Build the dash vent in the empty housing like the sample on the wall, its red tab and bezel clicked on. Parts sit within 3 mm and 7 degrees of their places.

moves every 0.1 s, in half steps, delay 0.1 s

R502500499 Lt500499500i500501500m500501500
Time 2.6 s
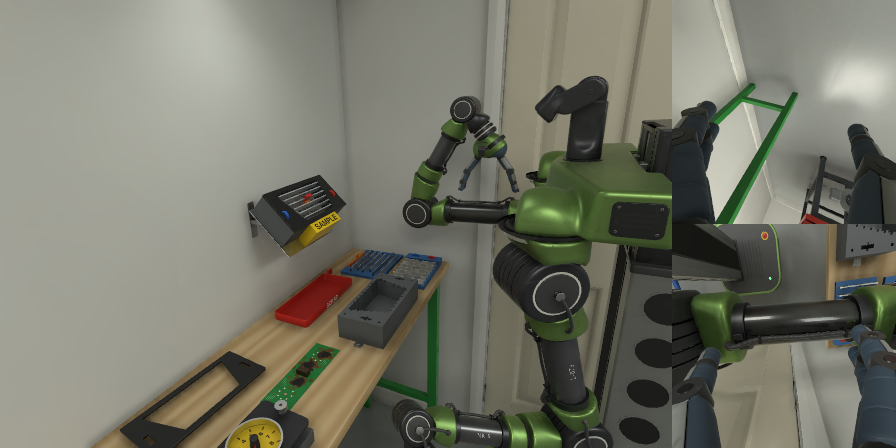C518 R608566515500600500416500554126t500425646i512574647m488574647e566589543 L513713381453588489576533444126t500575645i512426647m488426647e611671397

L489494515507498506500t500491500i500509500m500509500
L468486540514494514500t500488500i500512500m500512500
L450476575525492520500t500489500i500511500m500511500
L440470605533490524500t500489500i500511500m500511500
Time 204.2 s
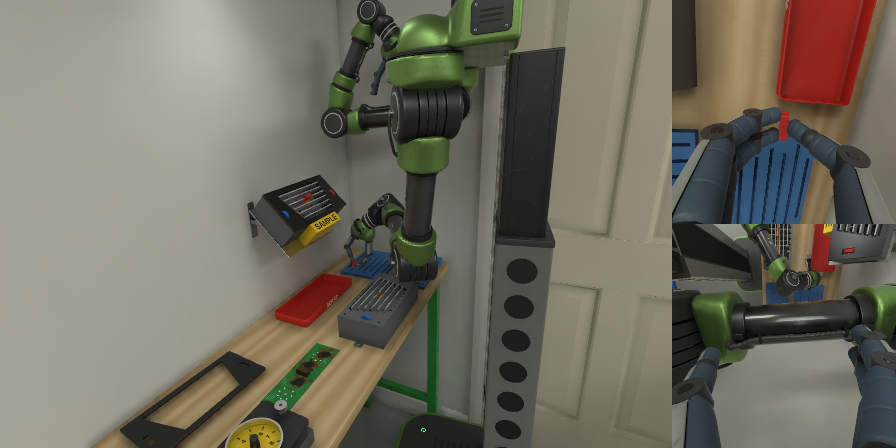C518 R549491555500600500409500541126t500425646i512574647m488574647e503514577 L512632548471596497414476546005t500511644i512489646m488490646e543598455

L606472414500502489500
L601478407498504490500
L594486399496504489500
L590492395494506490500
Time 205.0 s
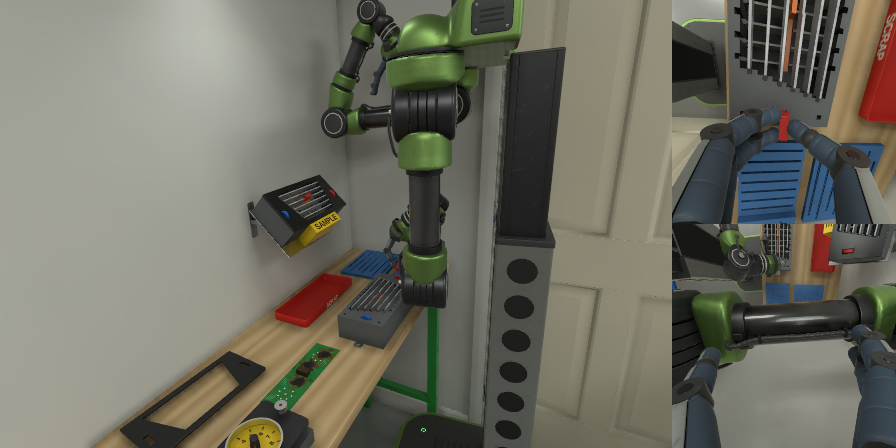C518 R548491555500600500409500541126t500425646i512574647m488574647e503514577 L543627516482598496415486551005t500511644i512489646m488490646e540600431

L521520471
hold
hold
hold
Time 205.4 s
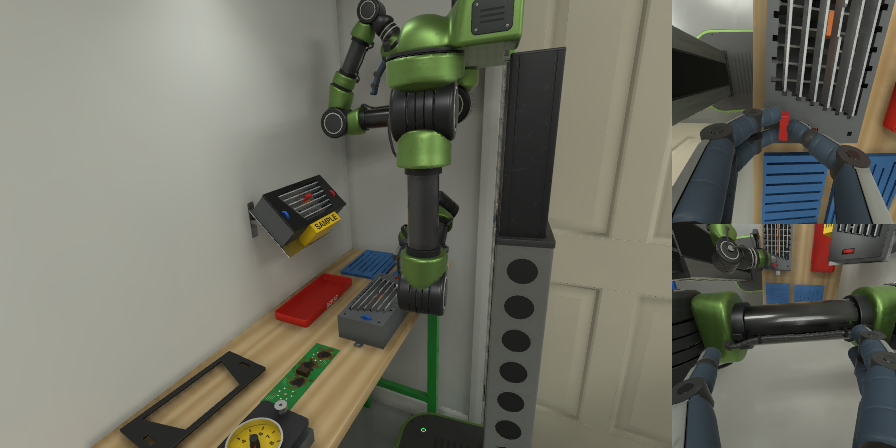C518 R548491555500600500409500541126t500425646i512574647m488574647e503514577 L547630511484598494416489553005t500511644i512489646m488490646e539600428

hold
L499508498494500490500
L499516496490500478500
L497520497490500478500t500494498i500508497
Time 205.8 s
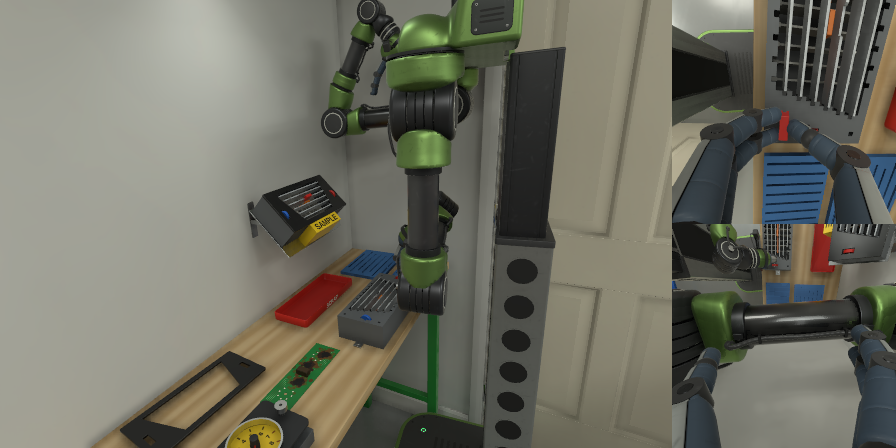C518 R549491555500600500409500541126t500425646i512574647m488574647e503514577 L547630511487599492416493553005t500511644i512489646m488490646e540600429

L499518498
hold
Lt500495498i500505498m500505498
Lt500498499i500502499m500502499
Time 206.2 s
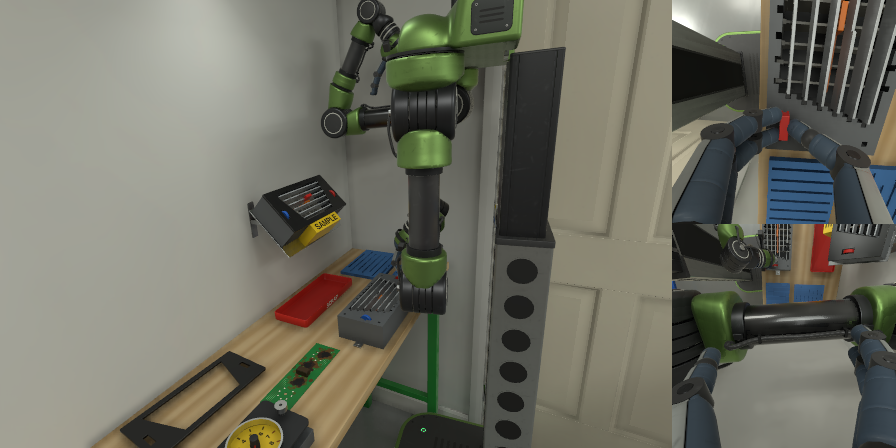C518 R548491555500600500409500541126t500425646i512574647m488574647e503514577 L547633511494599488415502553005t500511644i512490646m488490646e540600428

Lt500501500i500499500m500499500
Lt500502500i500498500m500498500
Lt500503500i500497500m500497500
Li500497500m500497500
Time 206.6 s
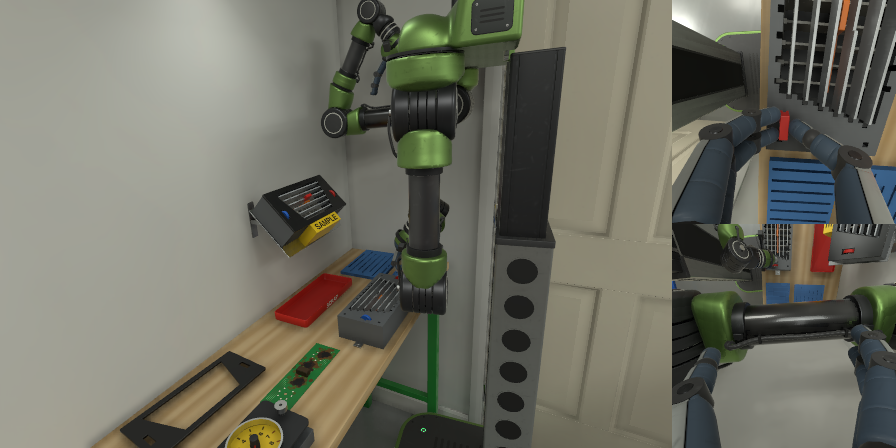C518 R548491555500600500409500541126t500425646i512574647m488574647e503514577 L547633511494599488415501553009t500514645i512487646m488488646e540600428

Lm500497500
Lt500502500i500498500m500497500
Li500498500
Lt500502501
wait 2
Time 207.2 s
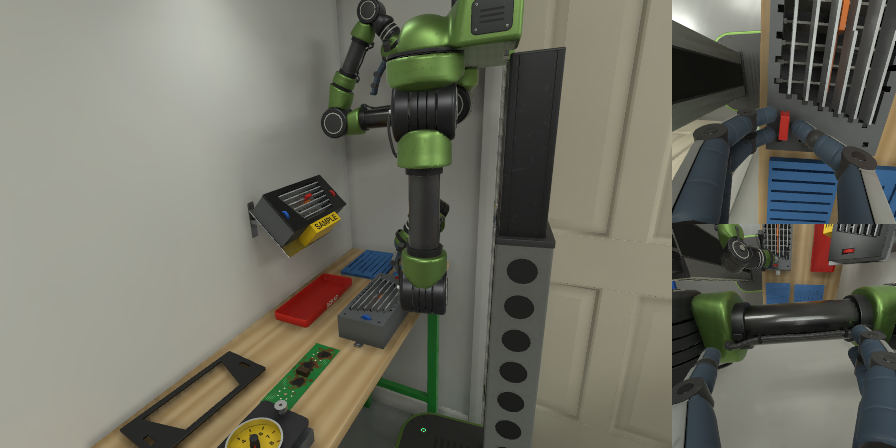C518 R548491555500600500409500541126t500425646i512574647m488574647e503514577 L547633511494599488415501553017t500517645i512484646m488484646e540600428

L501482497
L501468497502500499500t500501500i500499500m500499500
L499464498512496491500
L499474498520494484500i500499500
L499486498520494484500m500499500
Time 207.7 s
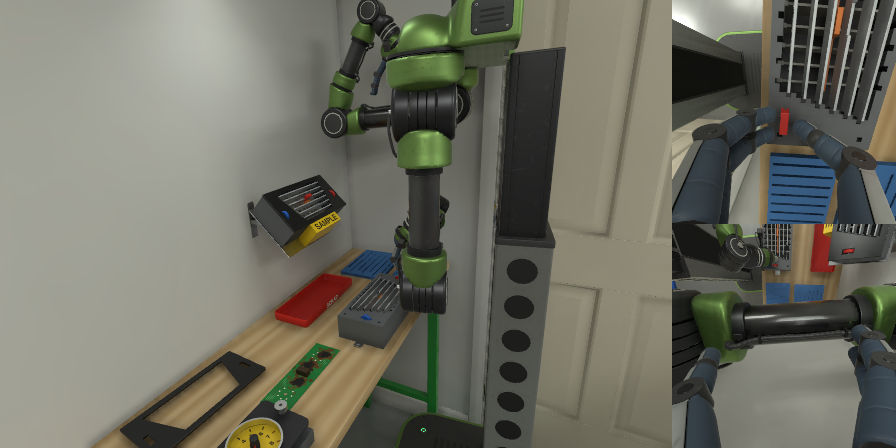C518 R549491555500600500409500541126t500425646i512574647m488574647e503514577 L547629511497600491415502553018t500518645i512483646m488483646e540600427

hold
hold
hold
hold
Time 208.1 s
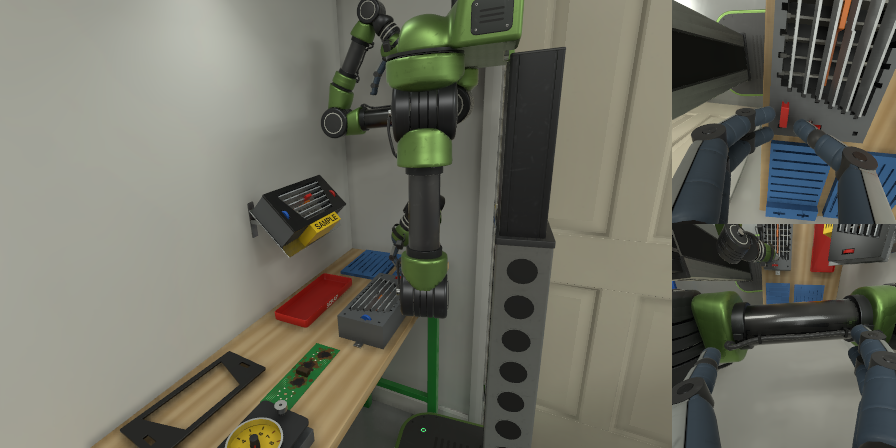C518 R548491555500600500409500541126t500425646i512574647m488574647e503514577 L546628511503600498414503551019t500518645i512483646m488483646e539600424

hold
hold
L501510497500502500500
L502520499500504500500
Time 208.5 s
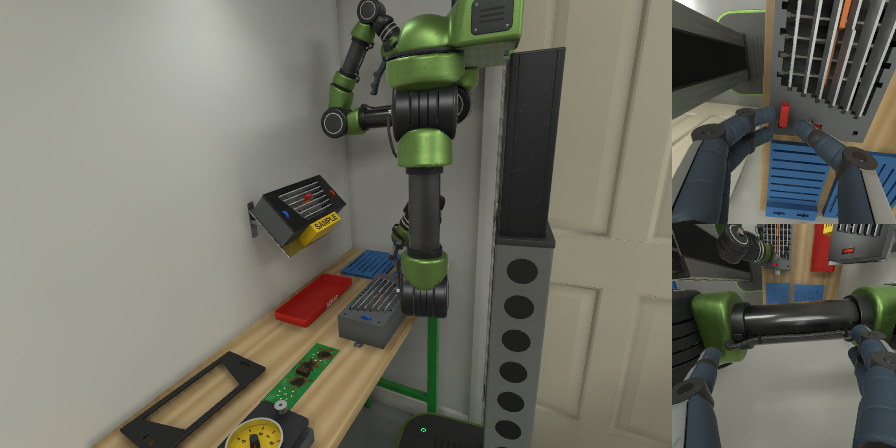C518 R548491555500600500409500541126t500425646i512574647m488574647e503514577 L547628511503600498414503551019t500518645i512483646m488483646e539600424

L502530499
L502530499
L501522497500502500500
hold
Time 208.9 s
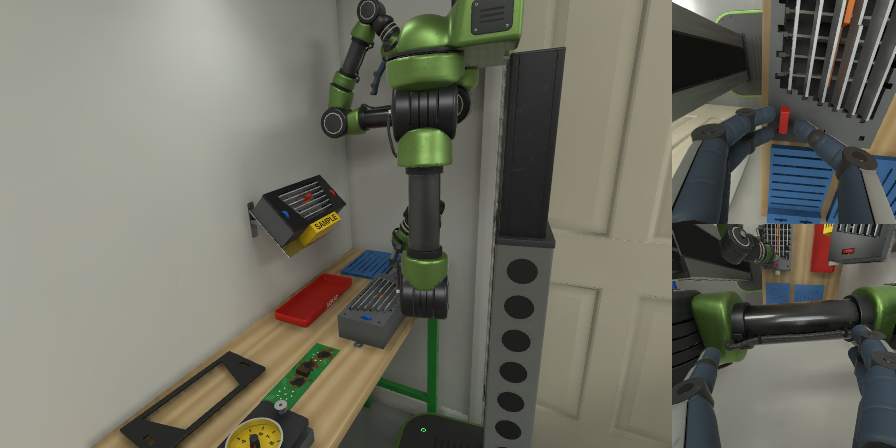C518 R548491555500600500409500541126t500425646i512574647m488574647e503514577 L547632511503600498415503553019t500518645i512483646m488483646e539600423

hold
Lt500496500i500504500m500504500
Lt500495500
Lt500495500i500504500m500504500
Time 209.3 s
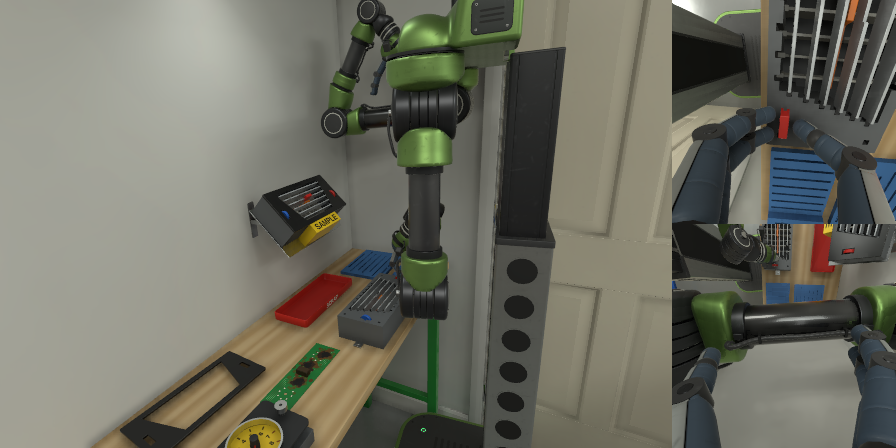C518 R548491555500600500409500541126t500425646i512574647m488574647e503514577 L547633511503600498415504553014t500516645i512485646m488485646e539600422

Lt500495500i500505500m500505500
Lt500495500
Lt500495500i500505500m500505500
Lt500499500i500501500m500501500
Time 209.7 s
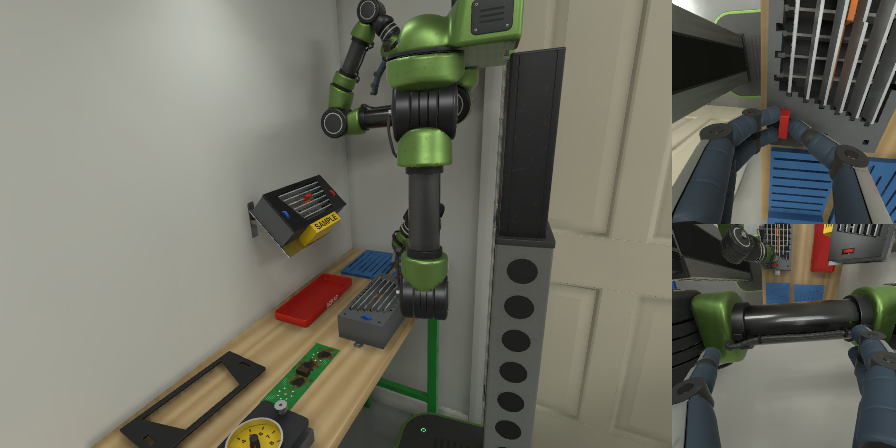C518 R548491555500600500409500541126t500425646i512574647m488574647e503514577 L547633511503600498415504553006t500511646i512489647m488488647e538600422

Lt500496497i500503498m500503498
L502500499t500492496i500506497m500506497
Lt500490495i500507497m500507497
hold
hold
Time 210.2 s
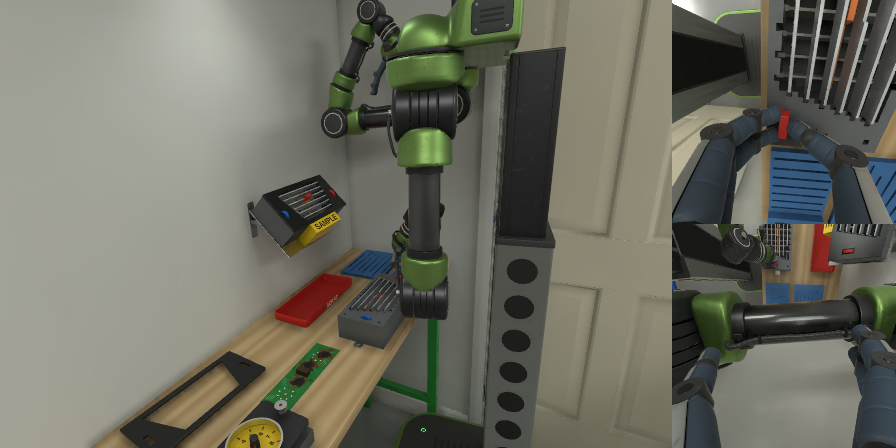C518 R548491555500600500409500541126t500425646i512574647m488574647e503514577 L547633511503600498415504553005t500510645i512489646m488489646e539600422

L491480493i500507497
L475464484502500499500t500492497
L443460464
L415470445504500500500
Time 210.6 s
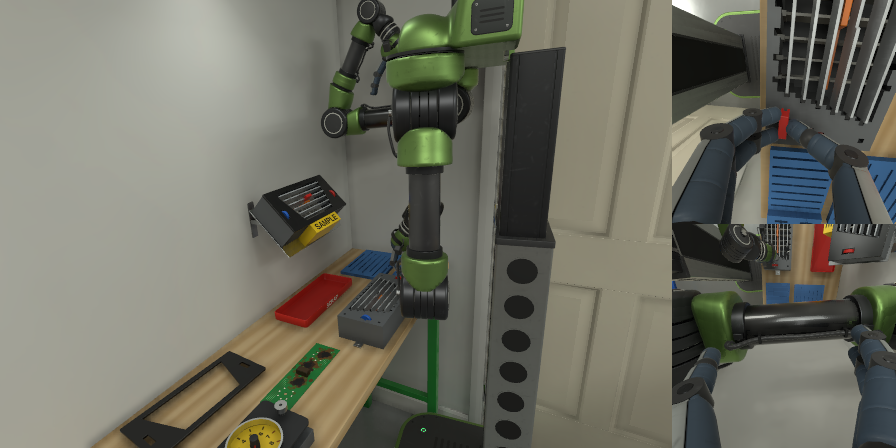C518 R549491555500600500409500541126t500425646i512574647m488574647e503514577 L544630510503600498415504553005t500510645i512489646m488489646e539599420

L394484430503498503500
L390494427502496506500
L412508439500496506500
L440518457500498506500
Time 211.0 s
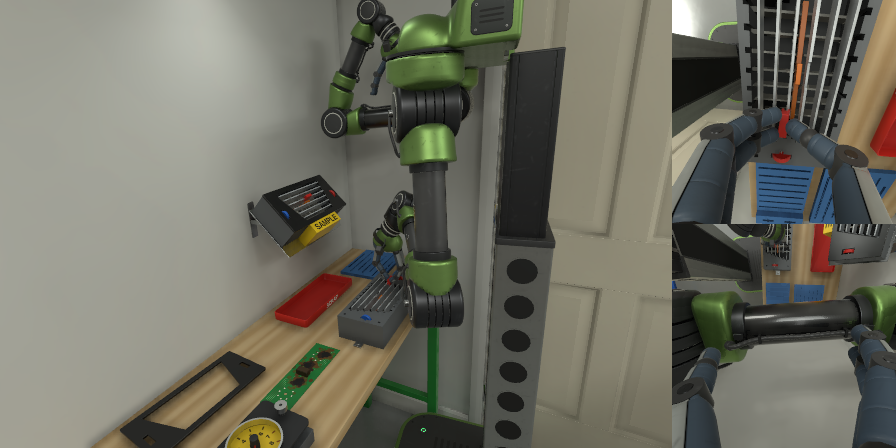C518 R548491555500600500409500541126t500425646i512574647m488574647e503514577 L526627499502600500415502552005t500510645i512489646m488489646e543596406

L470518477
hold
hold
hold
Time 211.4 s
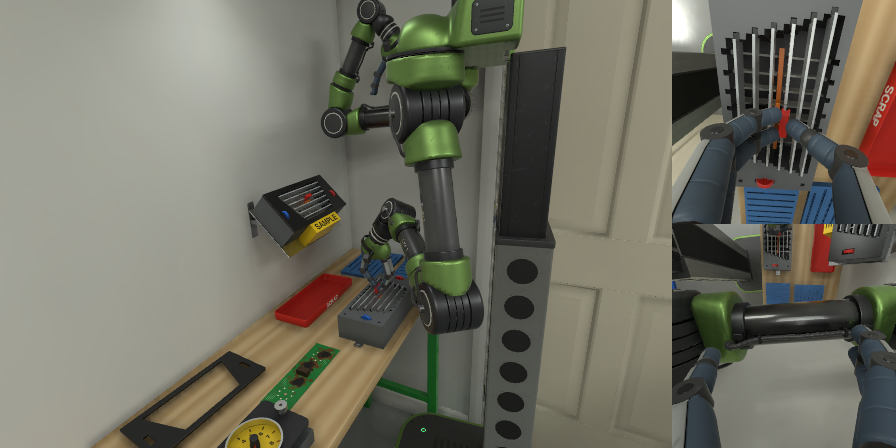C518 R548491555500600500409500541126t500425646i512574647m488574647e503514577 L520630495500600500414500552005t500510645i512489646m488489646e546595403

hold
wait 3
L503500501
hold
hold
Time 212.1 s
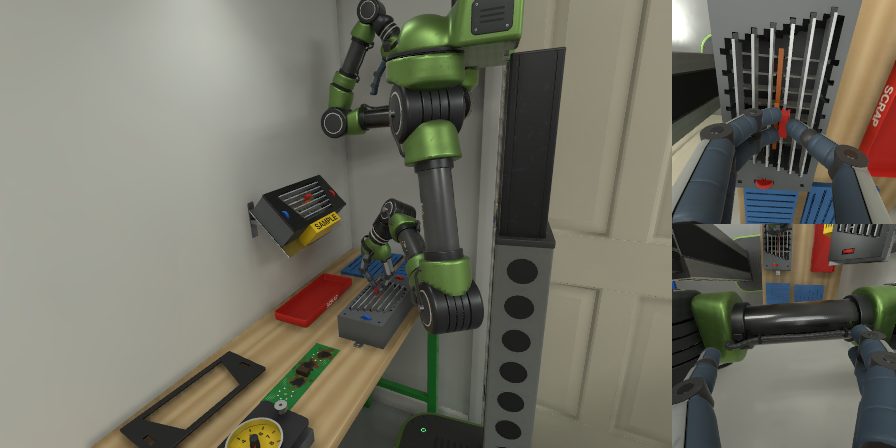C518 R548491555500600500409500541126t500425646i512574647m488574647e503514577 L521630495500600500414500552005t500510645i512489646m488489646e545595403

hold
L500506500494498490500
L498514501488498479500
L498516501488498479500
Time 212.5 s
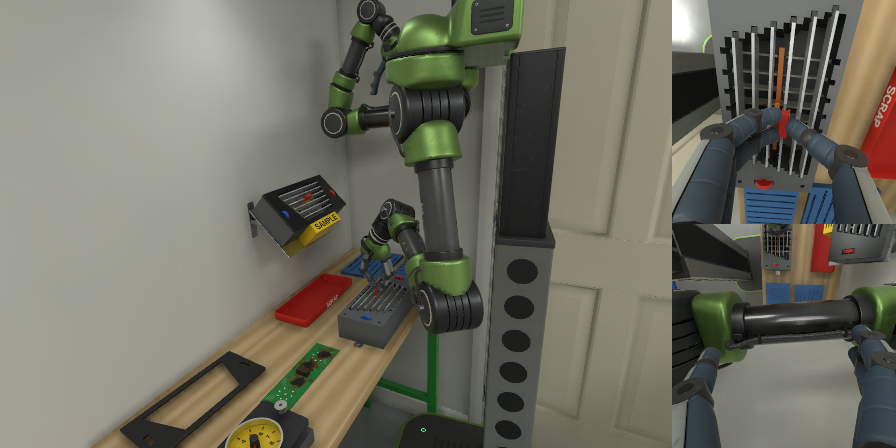C518 R548491555500600500409500541126t500425646i512574647m488574647e503514577 L521631495505600497414506551005t500510645i512489646m488489646e547596405

L500514500
L502510499m500508497
hold
hold
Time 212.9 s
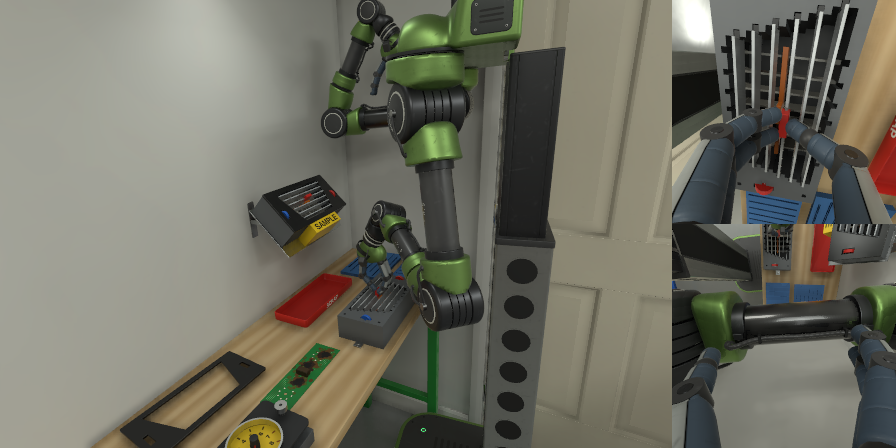C518 R548491555500600500409500541126t500425646i512574647m488574647e503514577 L520633495510599494414512550005t500510645i512489646m488489646e547597408

hold
hold
hold
L501498497
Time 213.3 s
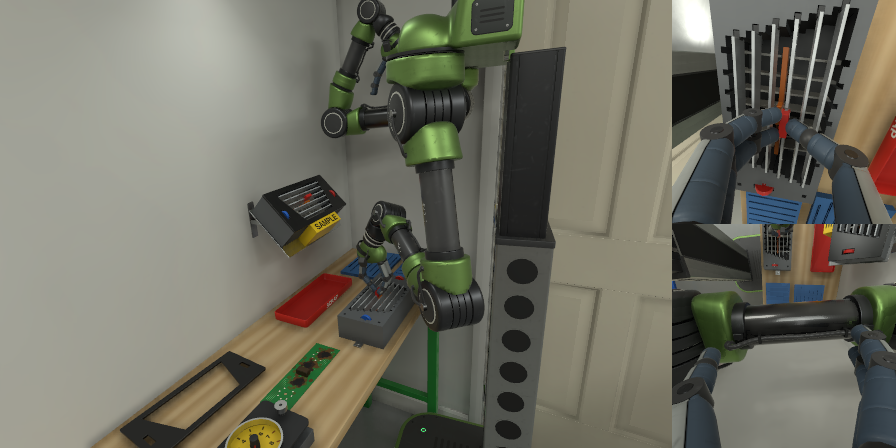C518 R548491555500600500409500541126t500425646i512574647m488574647e503514577 L520633495510599494414512550005t500510645i512489646m488489646e548597408

hold
hold
Lt500494498i500505498m500506498
Lt500498499i500502499m500502499
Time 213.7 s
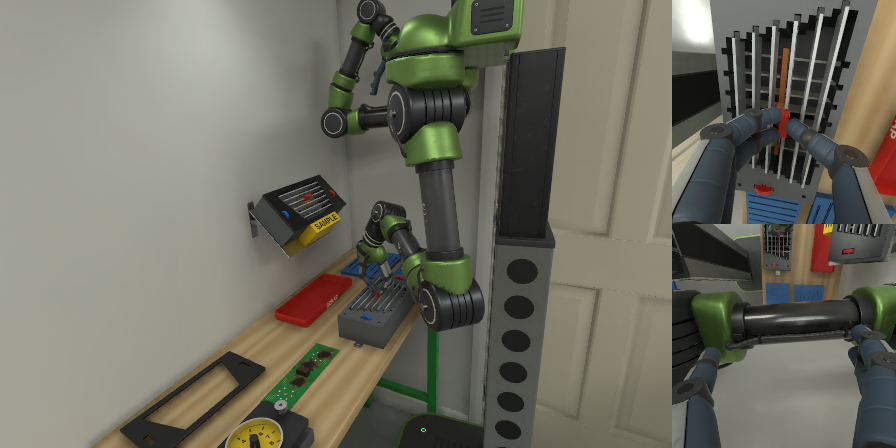C518 R548491555500600500409500541126t500425646i512574647m488574647e503514577 L520633495510599494414512550005t500510645i512489646m488489646e548596408

Lt500501500i500499500m500499500
Lt500502500i500498500m500498500
Lt500503500i500497500m500497500
Li500497500m500497500
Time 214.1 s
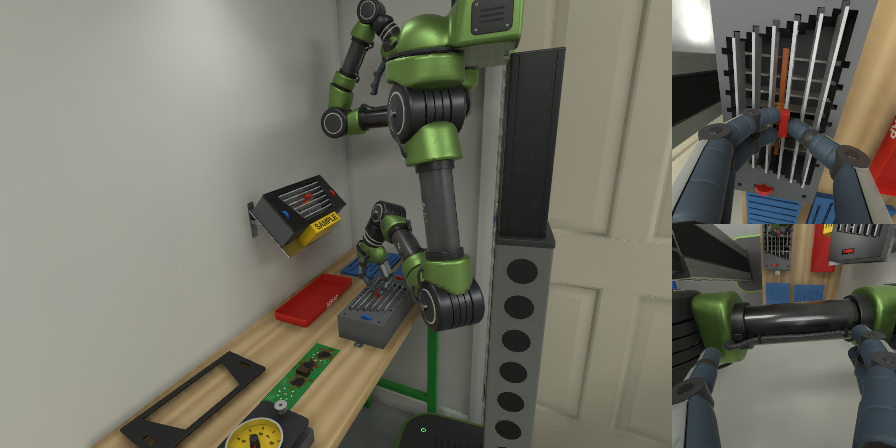C518 R548491555500600500409500541126t500425646i512574647m488574647e503514577 L520633495510599494414512550009t500513645i512487646m488487646e548596408

Lt500503500i500498500m500498500
hold
Lt500502500i500499500
hold
Lt500501500
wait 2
L507486495501500504500
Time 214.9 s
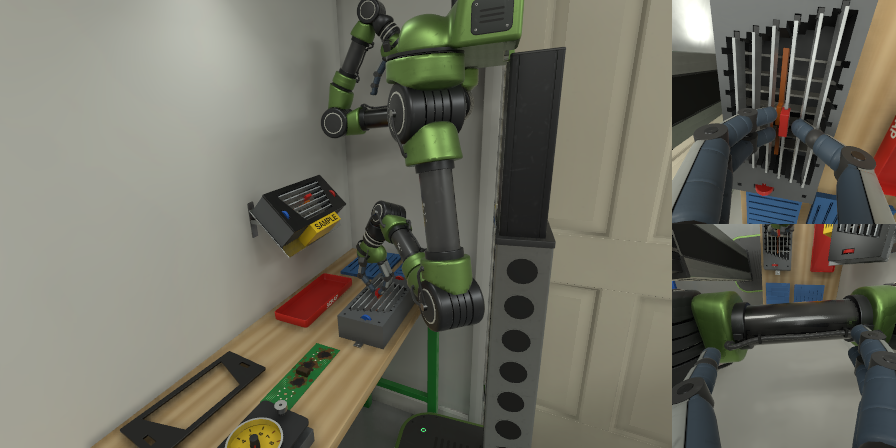C518 R548491555500600500409500541126t500425646i512574647m488574647e503514577 L520633495510599494414512550015t500516645i512485646m488485647e548596408

L514476492504500505500
L522478490505500509500
L527492487505500509500
L520506490
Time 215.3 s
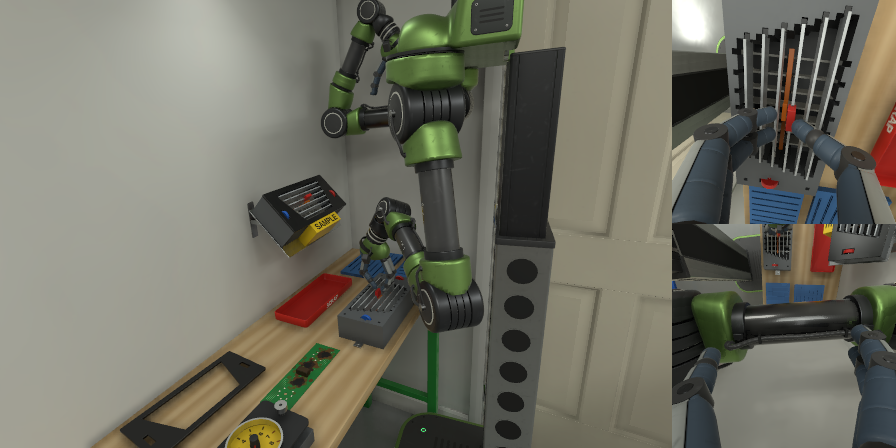C518 R548491555500600500409500541126t500425646i512574647m488574647e503514577 L523630494506600496414507551015t500516645i512485646m488485647e546595404

L512514493501502504500
L503518497
L502518499t500501501
L502518499500500500500
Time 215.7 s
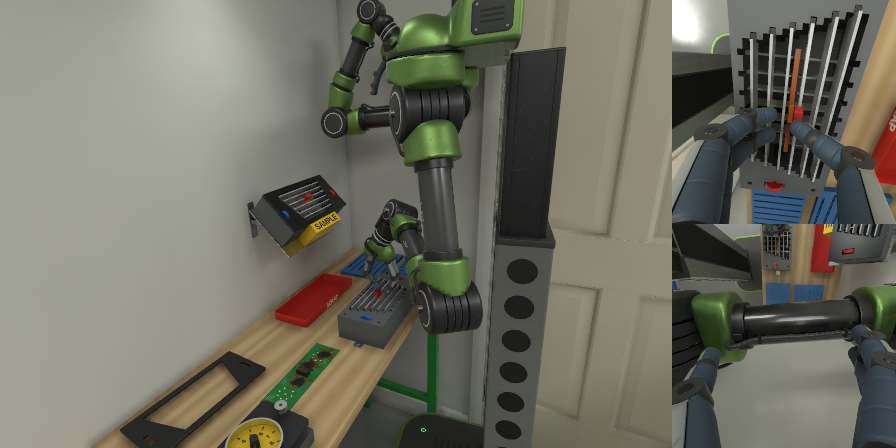C518 R548491555500600500409500541126t500425646i512574647m488574647e503514577 L524631493504600498414505551013t500514644i512485646m488485647e545595402

Lt500504502
L505510496t500505503
L506504498t500506503
L506498498t500506503
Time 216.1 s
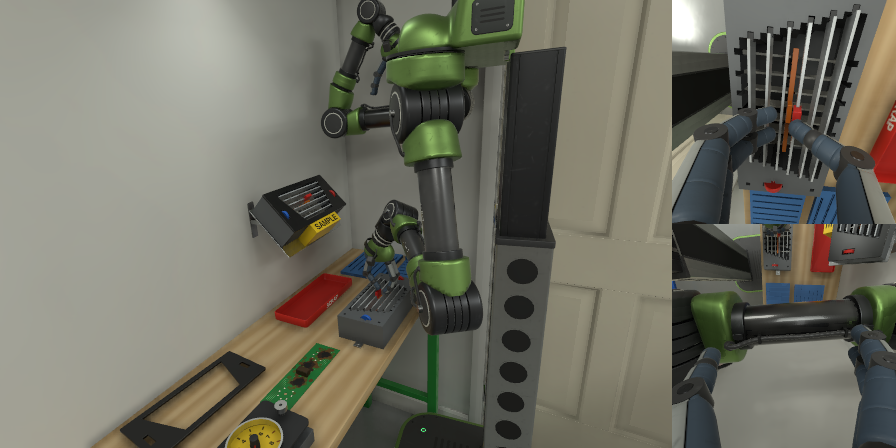C518 R548491555500600500409500541126t500425646i512574647m488574647e503514577 L524631493503600498414504551013t500514644i512485646m488485647e545595402

L504494499t500506503
L502490499t500506502
L502486499t500504502
L502486499t500499500
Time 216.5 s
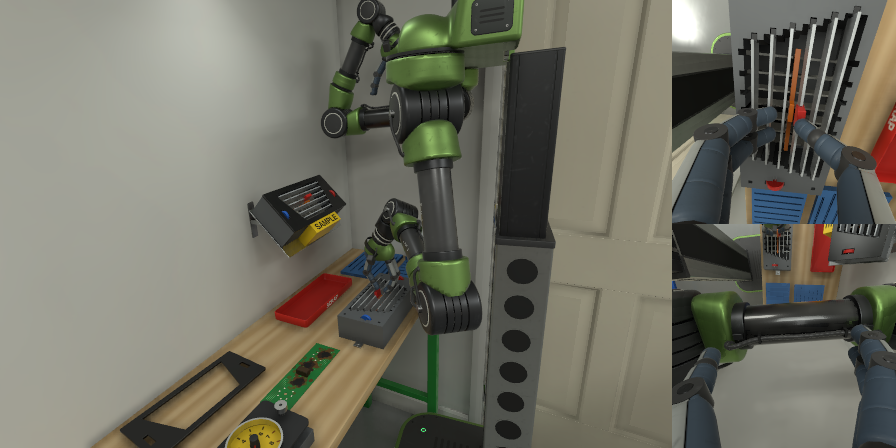C518 R548491555500600500409500541126t500425646i512574647m488574647e503514577 L524630493504600498414505551019t500520647i512485646m488485647e545595402

Lt500497499
hold
Lt500498499
hold
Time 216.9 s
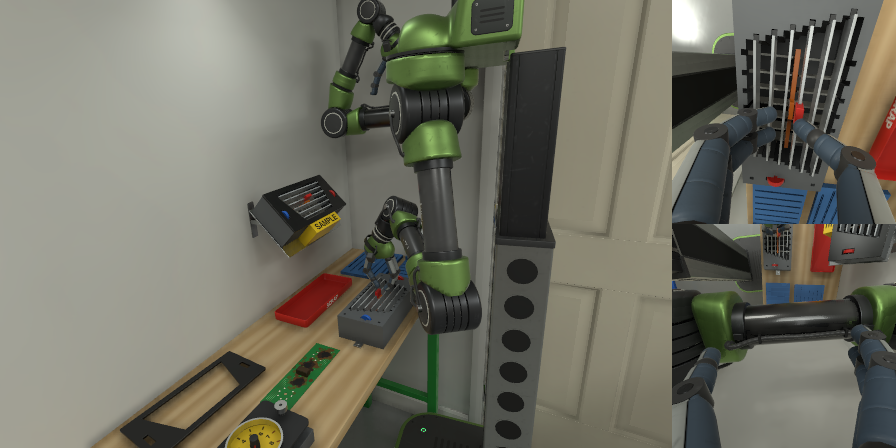C518 R548491555500600500409500541126t500425646i512574647m488574647e503514577 L524628493504600497414505551016t500518646i512485646m488485647e545595403

hold
L502490499
L502482499
L502482499
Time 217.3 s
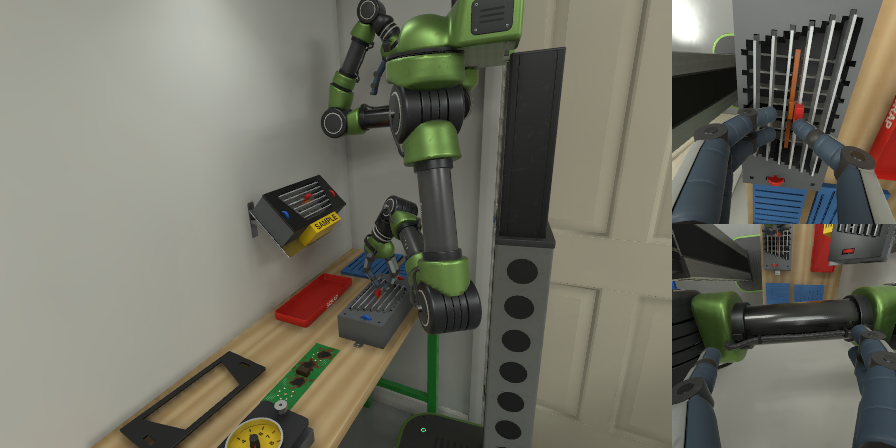C518 R548491555500600500409500541126t500425646i512574647m488574647e503514577 L524627493504600498414505551016t500518646i512485646m488485647e545595403

hold
hold
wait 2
B500504499
B500512498
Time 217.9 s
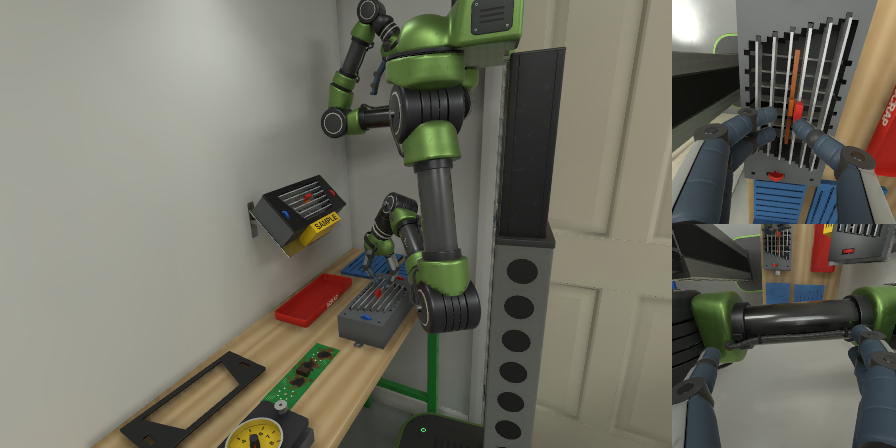C518 R548491555500600500409500541126t500425646i512574647m488574647e502514576 L524626493504600497414505551016t500518646i512485646m488485647e544595403

B499521496
B499530494
B499538493
B499546492
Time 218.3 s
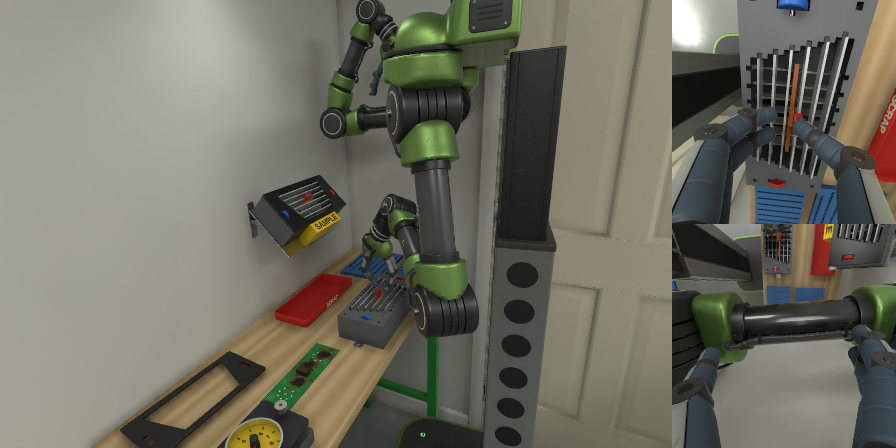C518 R546491548500600500409500542126t500425646i512574647m488574647e499514566 L521626486504600497415505552016t500518646i512485646m488485647e539595393

B499552490
B499558488
B499563488
B498567488
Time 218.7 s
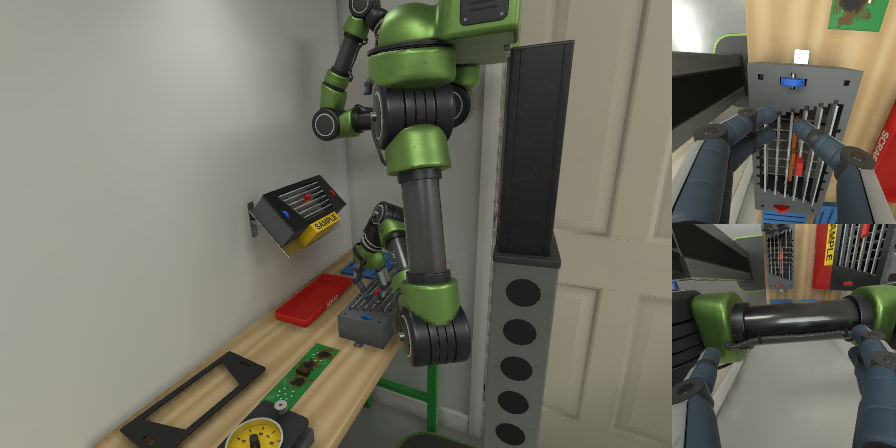C518 R539491528500600500411500545126t500425646i512574647m488574647e493514548 L512626467504600497417505555016t500518646i512485646m488485647e527595374

B498569487
B499571486
B499572486
B499571486
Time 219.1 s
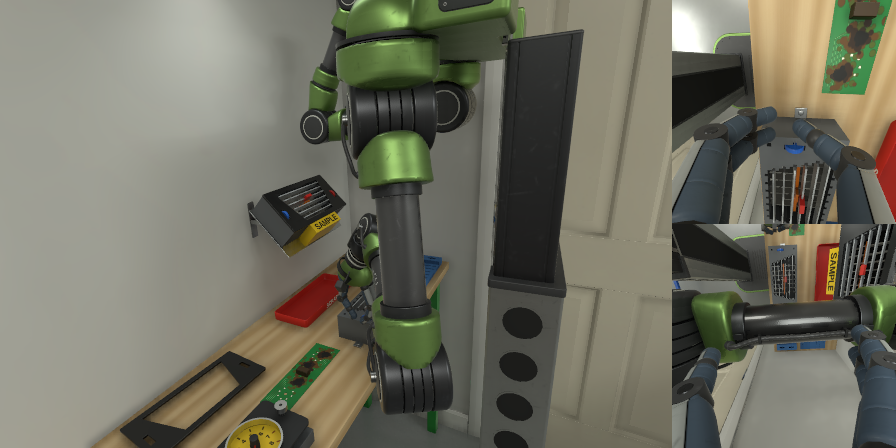C518 R530491503500600500412500548126t500425646i512574647m488574647e485514525 L501626443504600497419505558016t500518646i512485646m488485647e512595349

B499569487
B499566487
B498562488
B498557489
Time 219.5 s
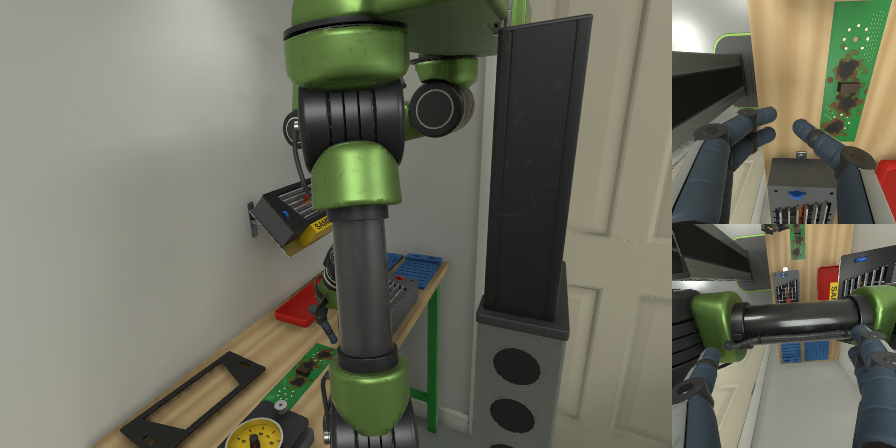C518 R519491479500600500414500551126t500425646i512574647m488574647e476514503 L488626420504600497421505561016t500518646i512485646m488485647e496595327

B499552491
B499545491
B499537493
B499529494
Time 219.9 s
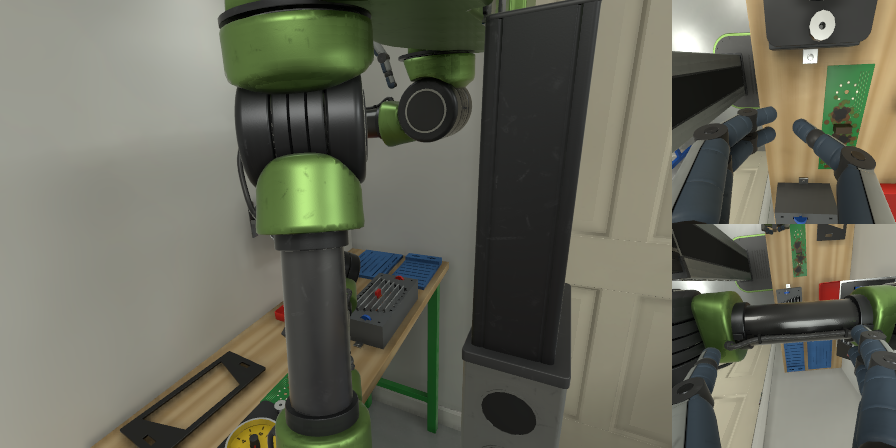C518 R511491461500600500416500554126t500425646i512574647m488574647e469514489 L479626404504600497423505563016t500518646i512485646m488485647e485595311

B500520496
B500511498
hold
hold
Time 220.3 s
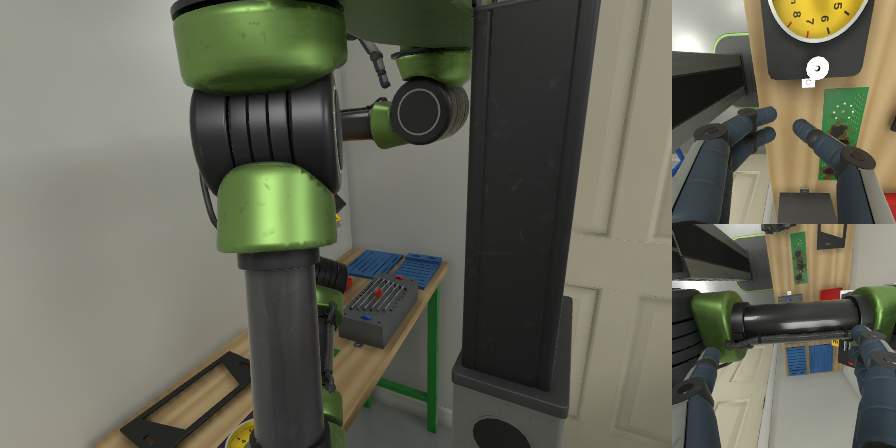C518 R508491455500600500416500554126t500425646i512574647m488574647e467514485 L475626398504600497423505564016t500518646i512485646m488485647e482595307

hold
hold
hold
hold
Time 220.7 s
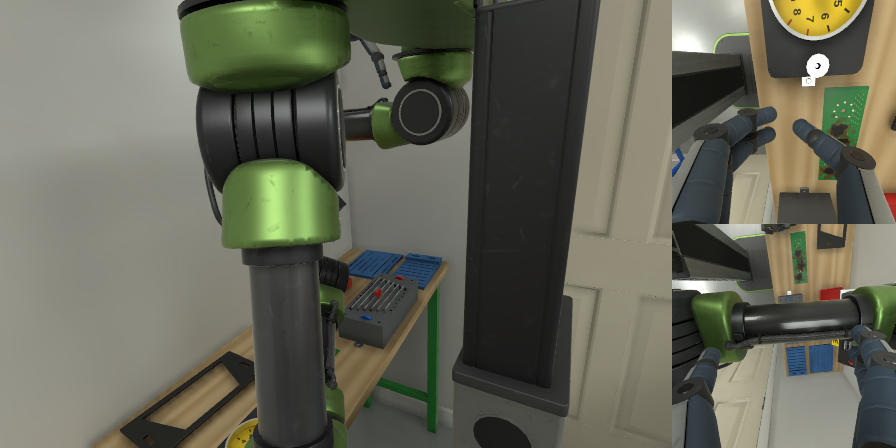C518 R509491456500600500416500554126t500425646i512574647m488574647e467514484 L475626399504600497423505564016t500518646i512485646m488485647e482595307

L473510515500498500500t500506499i500493500m500493500
L445522536498494501500
L411536553497492499500t500505500
L392542559
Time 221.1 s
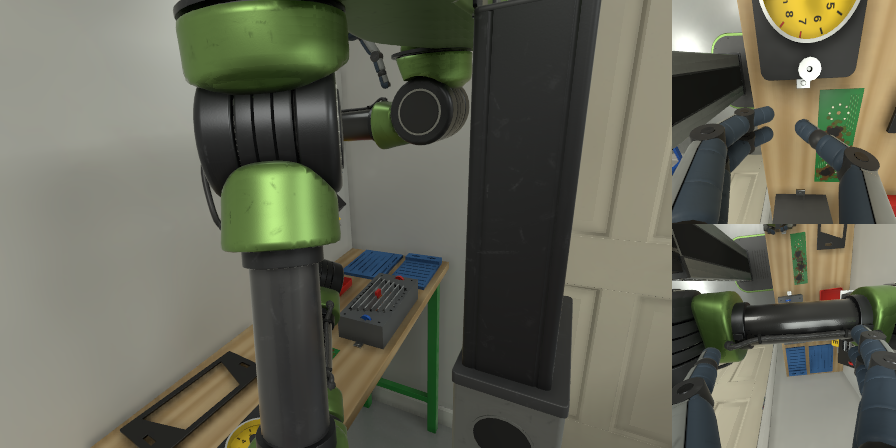C518 R509491455500600500416500554126t500425646i512574647m488574647e467514484 L470628402504600496422506562026t500522645i512479646m488480647e486597312

L379544559501496497500
L375542555503498497500
L371538533503496497500
L367536506502494499500
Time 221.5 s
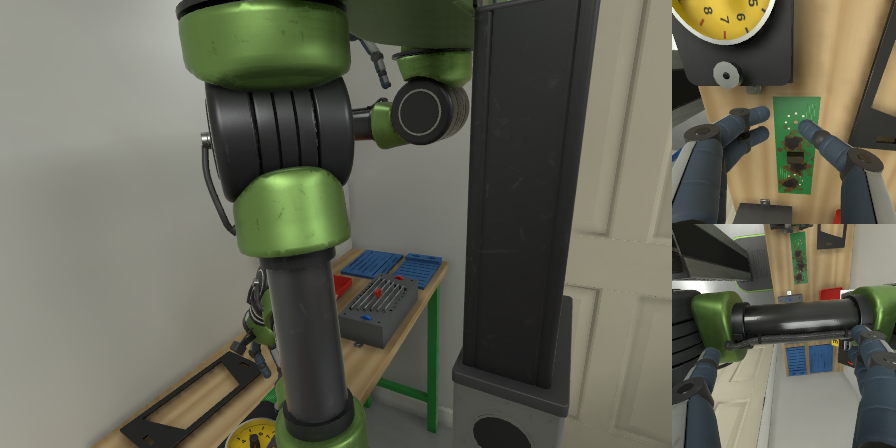C518 R509491456500600500416500554126t500425646i512574647m488574647e467514484 L450636412507600496421508560029t500523646i512478646m488478647e488600326

L368534485499492503500
L374532478
L401534482500496504500
L433536487
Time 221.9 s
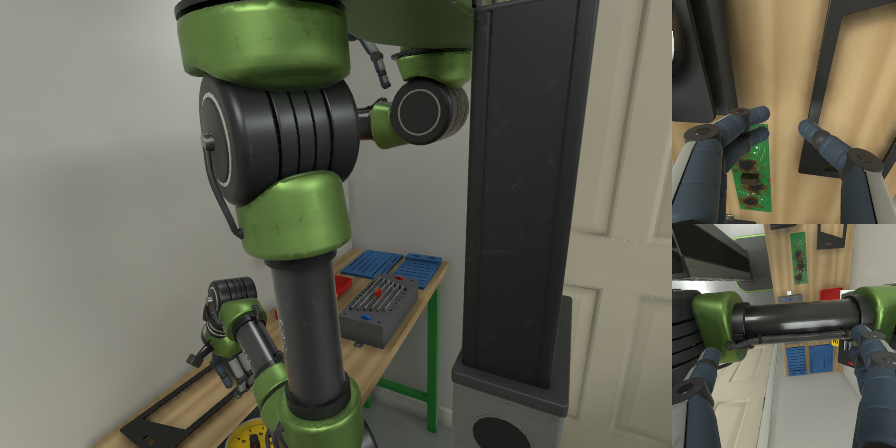C518 R509491456500600500416500554126t500425646i512574647m488574647e467514484 L427642411507600496419508557029t500523646i512478646m488478647e486600334

L467528493
hold
L497504499
hold
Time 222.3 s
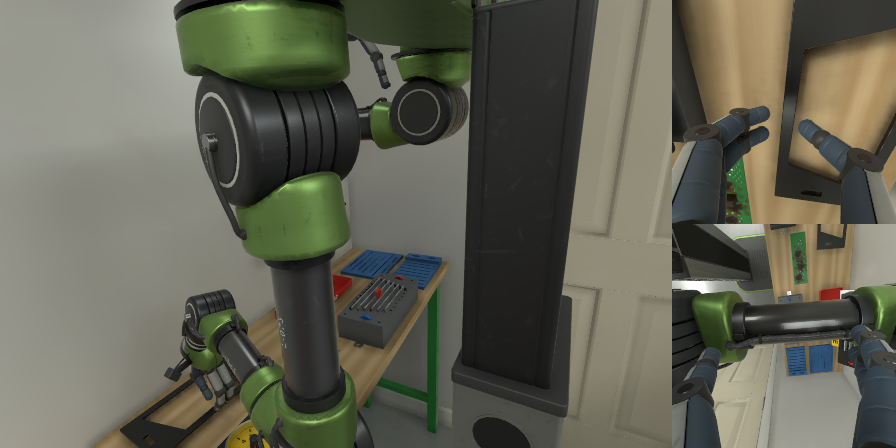C518 R509491456500600500416500554126t500425646i512574647m488574647e467514484 L421646410506600496418507557029t500523646i512478646m488478647e486600335

hold
L501512502
L500524504
L500532504
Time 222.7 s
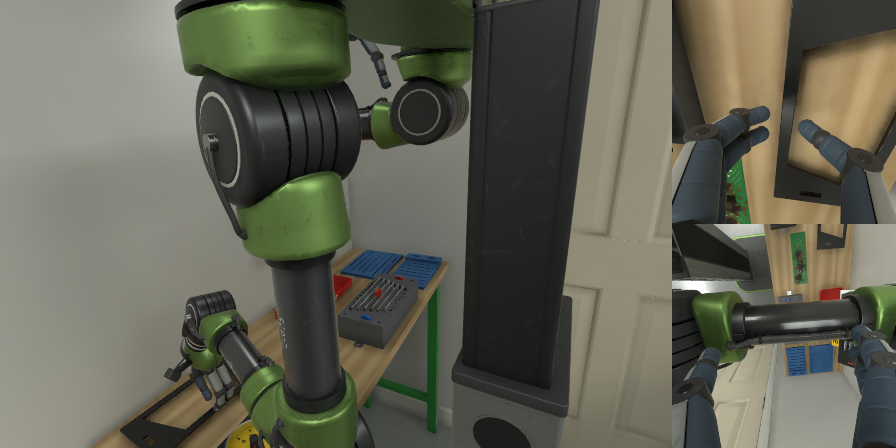C518 R509491456500600500416500554126t500425646i512574647m488574647e467514484 L421647410506600496418507557029t500523646i512478646m488478647e486600336

L499530503
L502522499
hold
hold
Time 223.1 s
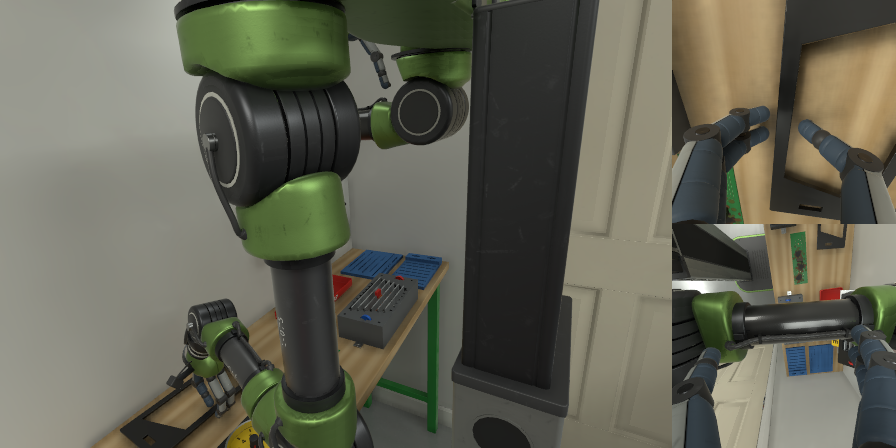C518 R509491456500600500416500554126t500425646i512574647m488574647e467514484 L420652411506600496418507557028t500523646i512478646m488478647e486600336

Lt500496500i500504500m500504500
Lt500495500m500505500
Lt500495500i500504500m500505500
Lt500495500i500504500m500505500
